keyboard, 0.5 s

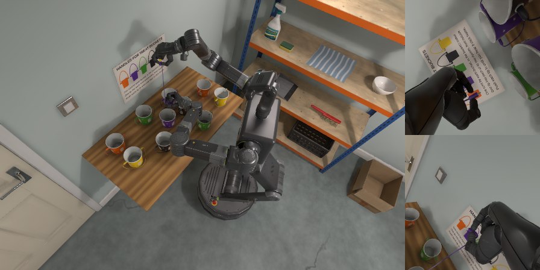R -160 810 899, -31 95 3, -95 -31 10, 0, tips 18 36 106, 19 54 108, 7 45 63, -10 43 56, -22 42 51. L -162 1118 909, -98 19 -10, 11 0 -99, 4, tips 18 -33 106, 19 -61 108, 6 -43 75, -10 -40 66, -21 -39 60. Base. Camera 2143, 6 85 52, 100 -7 0

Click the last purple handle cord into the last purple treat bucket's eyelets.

R> index 1 0 -1 L> a3 x1
